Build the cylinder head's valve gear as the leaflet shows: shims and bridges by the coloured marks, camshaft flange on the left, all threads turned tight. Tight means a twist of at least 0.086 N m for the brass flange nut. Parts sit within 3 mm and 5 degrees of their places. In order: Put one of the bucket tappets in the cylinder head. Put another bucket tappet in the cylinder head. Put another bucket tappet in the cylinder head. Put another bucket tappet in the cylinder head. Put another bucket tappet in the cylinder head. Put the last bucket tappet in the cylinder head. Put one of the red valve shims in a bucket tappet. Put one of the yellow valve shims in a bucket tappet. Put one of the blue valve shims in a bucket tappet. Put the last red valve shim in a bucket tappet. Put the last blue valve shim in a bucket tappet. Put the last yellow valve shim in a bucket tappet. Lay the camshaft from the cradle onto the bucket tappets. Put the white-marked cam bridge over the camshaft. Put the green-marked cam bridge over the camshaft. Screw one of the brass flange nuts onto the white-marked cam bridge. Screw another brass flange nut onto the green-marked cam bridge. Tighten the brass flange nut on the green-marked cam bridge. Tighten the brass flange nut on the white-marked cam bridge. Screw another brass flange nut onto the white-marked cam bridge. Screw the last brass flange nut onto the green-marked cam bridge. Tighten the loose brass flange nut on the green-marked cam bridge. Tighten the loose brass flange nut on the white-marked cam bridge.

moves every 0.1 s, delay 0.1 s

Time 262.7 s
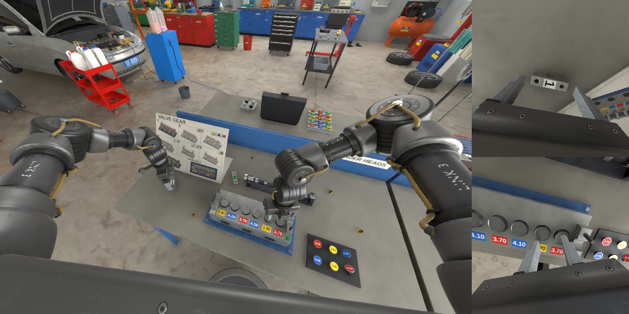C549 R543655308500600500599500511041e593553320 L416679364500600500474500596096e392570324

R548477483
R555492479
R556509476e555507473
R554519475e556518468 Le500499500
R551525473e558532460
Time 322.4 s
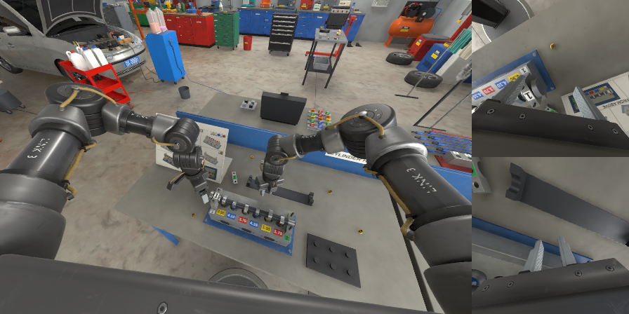C549 R538672342500600500596500528029e580562323 L465649332500600500446500584096e411554334

R502500500 L502500501 B516499460
B522499447
R504502502500501501500 B526499437
L503500502 B529498431
R501500499 B529498428
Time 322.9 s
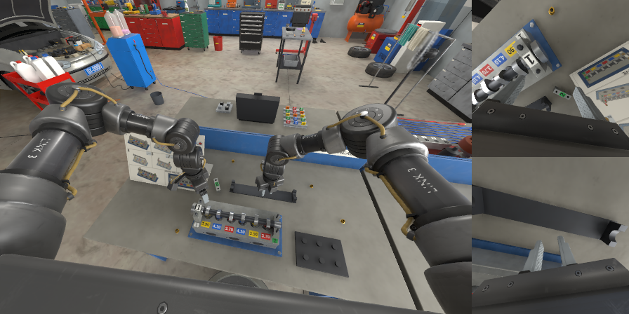C549 R538672342500600500596500527029e580562322 L466649332500600500446500584096e411554333

B528498432
B525499441
B521499452
B514499465
R498499499 B507500481
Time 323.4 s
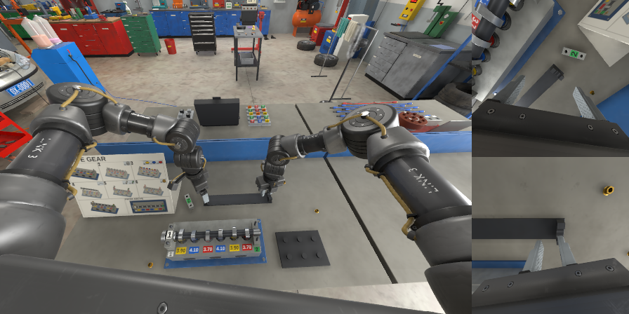C549 R538672342500600500596500527029e580562322 L465649332500600500446500584096e410554333

L498499497
R497498498 L497499496
hold
hold
hold
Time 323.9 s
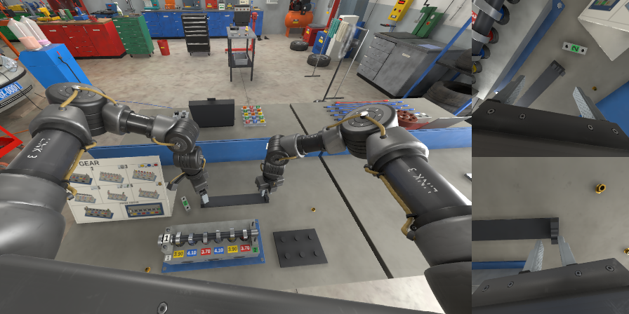C549 R538672342500600500596500527029e581562323 L465649332500600500446500584096e411554334

R501501501
hold
hold
hold
hold
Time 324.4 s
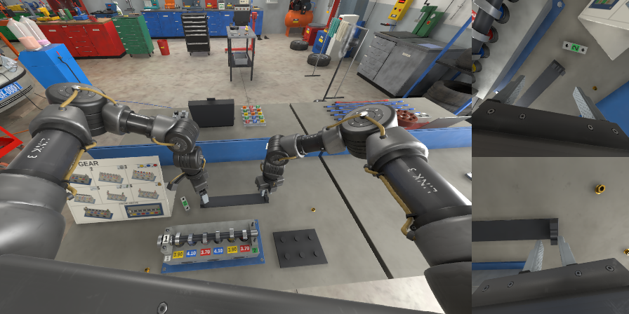C549 R538672342500600500596500527029e580562323 L465649332500600500446500584096e411554334

R502500502 L500501501
R509501509 L495506501499500501500
R518503518 L488513501499500502500
R531506531e514511497 L477524502498500503500
R542509542e514515496 L469534503498500504500
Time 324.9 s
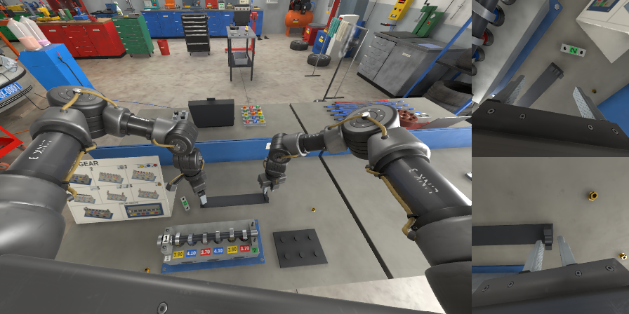C549 R544673349500600500596500527029e583563323 L461654332498600499446500584096e408557333

R547513547e508521496 L463541503497500505500
R543516544e499526496 L462542504497500505500
R530518530e494528496 L464539504497500505500
R517517517e491523496 L469535503497500504500
R506511506 L480526502499500503500
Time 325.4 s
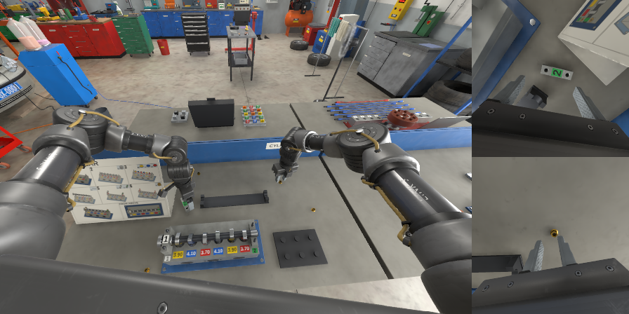C549 R562681367500600499596501527029e583575320 L443674334490599493446501584096e402569329

R502504502 L489519500
L497510500
L499503500500500500500
hold
hold
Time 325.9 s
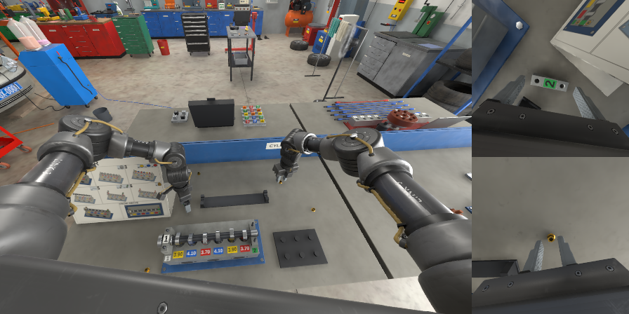C549 R563682367500600500596500527029e582576320 L440679334489599492446500584096e402572329

hold
hold
hold
R500500501
hold
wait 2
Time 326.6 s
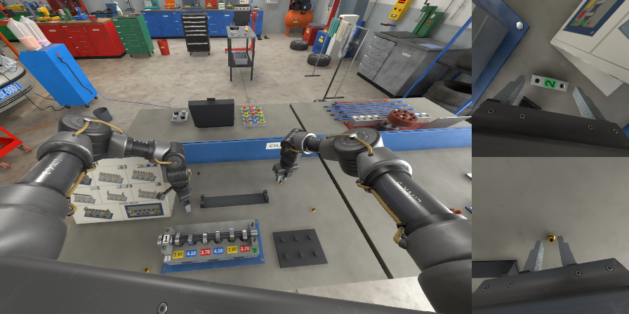C549 R562682368500600500596500527029e581577320 L440679334489599493446500584096e402572329

L501510500
L501518500
L501518499
L500510500500500500476
R500500500
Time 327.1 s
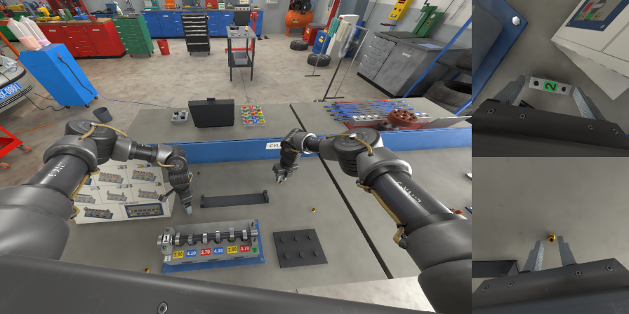C549 R562682368500600500596500527029e581577320 L441685334488599492446500584096e404577328

L500501500
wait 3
L500500500500500500493
L500500500500500500504
hold
hold
L500499499
L501490499500501500500
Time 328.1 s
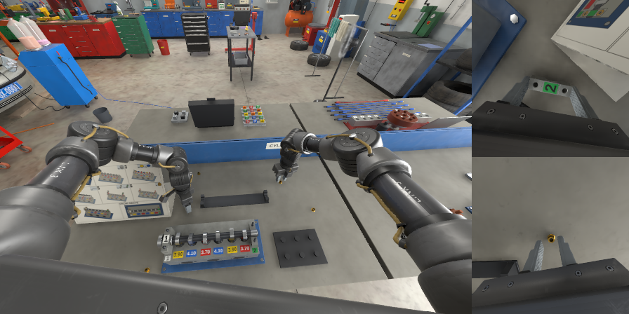C549 R562682368500600500596500527029e581577320 L441685334488599492446500584078e404577328

L503480498500504500500
L511473495499514498500e501480505
L519471490498525496500e507478507
L526474487497534495500e512481508
L529480485497538495500e516486508
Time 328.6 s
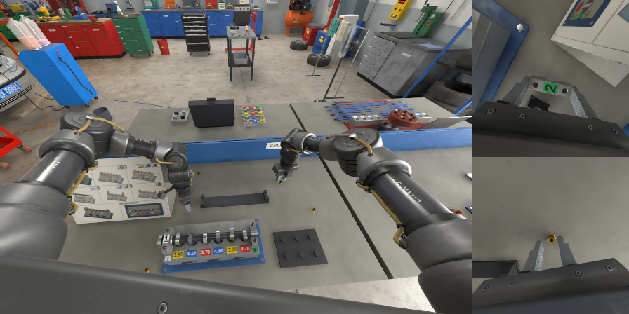C549 R563682368500600500596500527029e582577320 L446674332490599494468503595078e405568331

L530484484497539495500e519489508
R500500500 L530484485498539495500e521488508
L530485485498539495500
L530485485499540495500
L531484484499540495500
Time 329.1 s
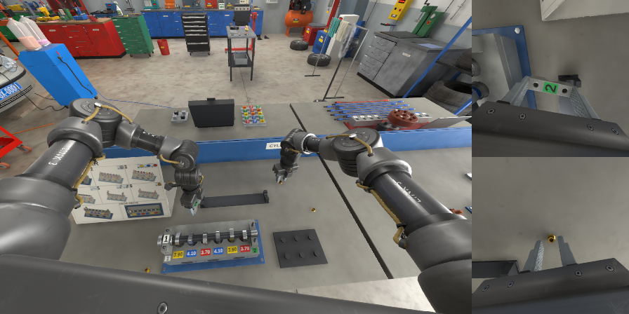C549 R562682368500600500596500527029e581577320 L461666324495600495535507593078e415563334

L530484484499540495500
L530485484500539496500
L530485484500540496500e529488505
L530485485501539496500e529488504
L530484485501539495500e527486503
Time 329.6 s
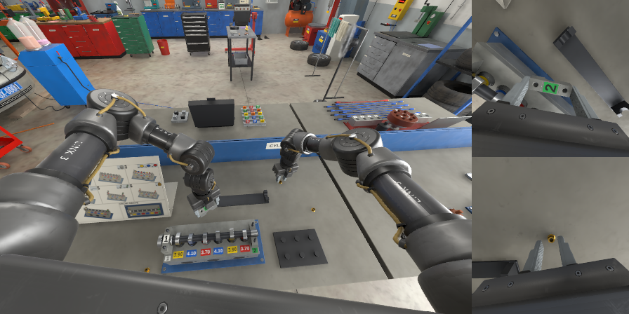C549 R562682368500600500596500527029e581577320 L476659316499600496588502548078e429558337

L530485484501539496500
L530485484502540496500
L530484485502540496500
L530485484502540496500
L531488484503540496500
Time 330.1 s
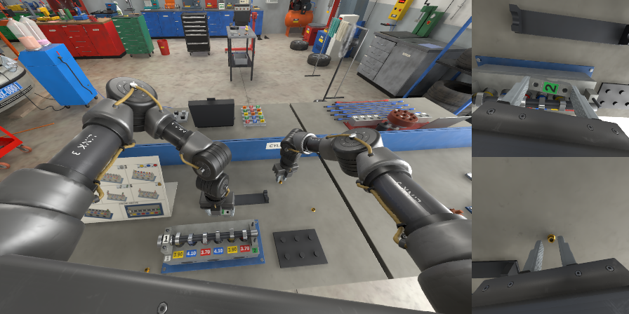C549 R562682368500600500596500527029e581577320 L491651309505600498598495481078e443552337

L530492484504540496500e533494496
L531494484504541497500e535493495
L531495484504540497500e533495494
L531495485505540497500e532495493
L529496485505540497500
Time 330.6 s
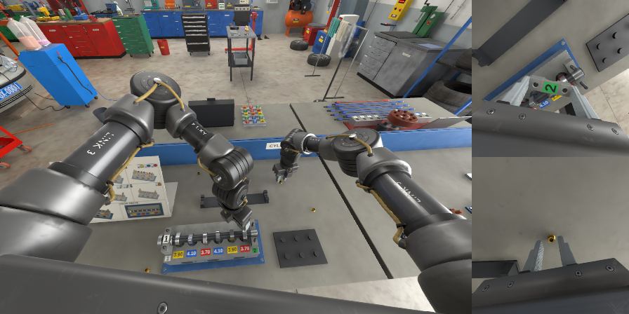C549 R562682368500600500596500527029e581577320 L506647301509600500562494422078e460549335

L528495486505538497500
L525497487505533497500
L518501490504524498500
L511506494502514499500
L504506497501506499500
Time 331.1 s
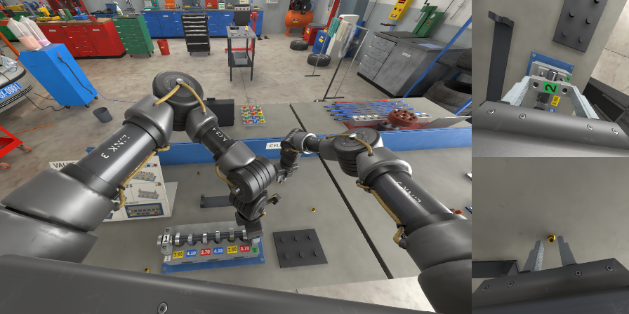C549 R562682368500600500596500527029e581577320 L518647295514599501511500401078e471549332

hold
hold
hold
L500500500500500501500
hold
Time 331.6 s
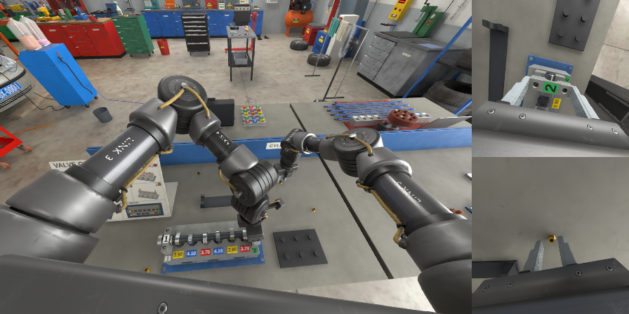C549 R562682368500600500596500527029e582577320 L519648294514599501508500400078e471550332

hold
L500499500
L500500500
L500503500499500499500
L500507500
